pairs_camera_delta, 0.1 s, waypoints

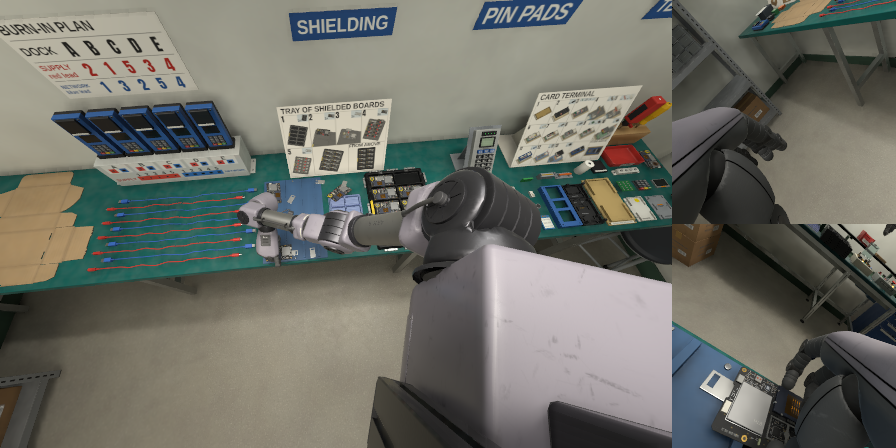R -221 114 927, -1 40 92, 0 92 -40, 30, tips 15 16 109, 24 77 110, 5 44 74, -11 40 66, -27 38 59. L -222 631 490, 0 41 91, 97 22 -10, 96, tips 15 12 123, 26 -105 124, 5 -106 125, -16 -106 122, -40 -102 103. Base. Head -76 66. Camera 900, 0 -41 -91

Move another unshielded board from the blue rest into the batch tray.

R: position x=+0 y=+0 z=+1 grip=-7 thumb thumb_x=+0 thumb_y=+4 thumb_z=+0 index index_x=+0 index_y=+0 index_z=+0 middle middle_x=+0 middle_y=+0 middle_z=-1 ring ring_x=+0 ring_y=+0 ring_z=-1 little little_x=+0 little_y=+0 little_z=-1 | L: position x=+0 y=+0 z=+0 | base forward=+0 left=+1 turn_left=+0.0 | head pan=+0.8 tilt=+0.0
